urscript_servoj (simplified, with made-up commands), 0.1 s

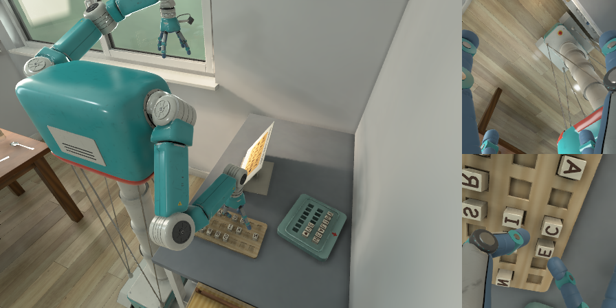R joints -47 20 16 132 30 -90 21, 73 -437 80, -1 0 -100, 85 -52 -1, 28, tips 0 -21 124, 96 0 108, 0 21 124, -96 0 109. L joints 113 23 -63 69 -71 107 -15, 418 -16 568, 0 0 -100, 0 -100 0, 126, tips 0 73 123, 73 0 123, 0 -73 123, -73 0 123. Torso joints 673. Base. Camera -476 -656 894, 70 30 -65, 39 -92 0
right: servoj([-0.8282, 0.3436, 0.2769, 2.3050, 0.5297, -1.5685, 0.3618])
right: rq_move(198)
right: set_thumb([0.000, -0.021, 0.124])
right: set_index([0.096, 0.000, 0.108])
right: set_middle([0.000, 0.021, 0.124])
right: set_ring([-0.096, 0.000, 0.109])
left: servoj([1.9660, 0.4022, -1.1010, 1.2102, -1.2409, 1.8724, -0.2535])
left: rq_move(0)
left: set_thumb([0.000, 0.073, 0.123])
left: set_index([0.073, 0.000, 0.123])
left: set_middle([0.000, -0.073, 0.123])
left: set_ring([-0.073, 0.000, 0.123])
set_torso([0.673])
set_base([0.000, 0.000, 0.0000])

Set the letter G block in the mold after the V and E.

right: servoj([-0.9018, 0.3305, 0.1242, 2.3843, 0.4177, -1.5217, 0.2980])
right: set_thumb([0.000, -0.020, 0.124])
right: set_index([0.097, 0.000, 0.108])
set_base([0.000, 0.000, -0.0001])
